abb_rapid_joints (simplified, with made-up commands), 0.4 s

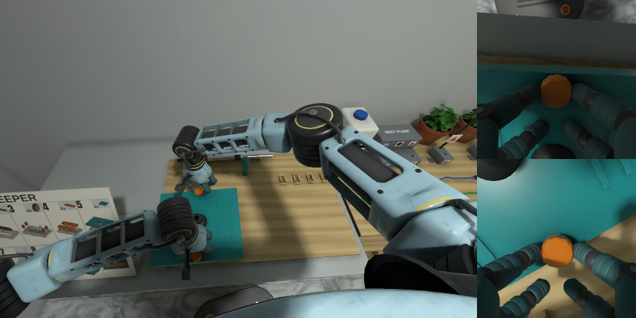R joints 79 4 -108 65 -92 69 -165, 492 13 87, 0 0 -100, 66 75 0, 23, tips 18 -19 133, 19 21 132, -19 14 131, -19 -14 131. L joints 44 33 -82 121 -132 93 166, 299 59 87, 0 0 -100, 14 99 0, 23, tips 19 19 133, 19 -20 133, -19 -14 131, -19 15 131. Torso joints 793. Base. Camera 126 -19 686, 59 -16 -79, -26 -97 0
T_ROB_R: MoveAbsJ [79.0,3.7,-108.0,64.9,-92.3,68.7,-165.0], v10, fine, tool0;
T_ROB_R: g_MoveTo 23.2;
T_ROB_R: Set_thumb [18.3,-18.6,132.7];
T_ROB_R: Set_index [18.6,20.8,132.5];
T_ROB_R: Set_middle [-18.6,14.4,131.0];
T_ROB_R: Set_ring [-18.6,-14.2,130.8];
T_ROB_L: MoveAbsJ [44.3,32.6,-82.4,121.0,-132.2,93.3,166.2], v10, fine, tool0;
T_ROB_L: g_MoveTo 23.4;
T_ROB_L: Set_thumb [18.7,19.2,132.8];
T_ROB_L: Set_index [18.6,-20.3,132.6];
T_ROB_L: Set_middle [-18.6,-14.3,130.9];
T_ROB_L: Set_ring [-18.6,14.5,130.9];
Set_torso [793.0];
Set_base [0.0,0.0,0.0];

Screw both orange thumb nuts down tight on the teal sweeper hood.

T_ROB_R: MoveAbsJ [79.2,4.7,-108.2,66.9,-93.2,68.2,-152.8], v20, fine, tool0;
T_ROB_R: g_MoveTo 5.3;
T_ROB_R: Set_thumb [18.3,10.5,114.3];
T_ROB_R: Set_index [18.6,-21.9,102.5];
T_ROB_R: Set_middle [-18.6,-19.5,107.0];
T_ROB_R: Set_ring [-18.6,19.3,106.8];
T_ROB_L: MoveAbsJ [46.3,32.0,-84.4,120.8,-131.2,92.4,156.8], v20, fine, tool0;
T_ROB_L: g_MoveTo 5.6;
T_ROB_L: Set_thumb [18.7,-9.8,114.4];
T_ROB_L: Set_index [18.6,22.1,103.9];
T_ROB_L: Set_middle [-18.6,19.5,108.6];
T_ROB_L: Set_ring [-18.6,-19.3,108.5];
Set_base [0.0,0.1,0.0];
